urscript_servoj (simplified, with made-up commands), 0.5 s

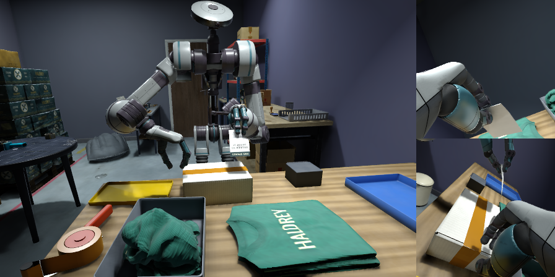R joints 40 45 -31 95 91 -77 -58, 624 -228 152, 1 13 -99, 13 98 13, 30, tips 21 33 153, 30 83 154, 6 83 155. L joints 10 12 -32 130 -39 -55 48, 597 31 261, 74 -6 -67, -67 -11 -73, 0, tips 21 -50 152, 30 -64 154, 6 -64 154. Torso joints 562. Base. Camera 1473 -172 473, -96 8 -26, 9 100 -3
right: servoj([0.6996, 0.7825, -0.5344, 1.6568, 1.5818, -1.3390, -1.0076])
right: rq_move(190)
right: set_thumb([0.021, 0.033, 0.153])
right: set_index([0.030, 0.083, 0.154])
right: set_middle([0.006, 0.083, 0.155])
left: servoj([0.1780, 0.2074, -0.5577, 2.2670, -0.6829, -0.9682, 0.8396])
left: rq_move(255)
left: set_thumb([0.021, -0.050, 0.152])
left: set_index([0.030, -0.064, 0.154])
left: set_middle([0.006, -0.064, 0.154])
set_torso([0.562])
set_base([0.000, 0.000, 0.0000])

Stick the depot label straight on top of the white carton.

right: servoj([0.7004, 0.7833, -0.5328, 1.6593, 1.5824, -1.3386, -1.0066])
right: rq_move(191)
right: set_thumb([0.022, 0.033, 0.153])
right: set_middle([0.006, 0.084, 0.154])
left: servoj([0.2489, 0.2169, -0.8508, 2.0849, -1.0636, -1.0005, 1.1029])
left: set_thumb([0.022, -0.062, 0.149])
left: set_index([0.029, -0.057, 0.151])
left: set_middle([0.006, -0.061, 0.152])
set_base([0.000, 0.000, 0.0002])
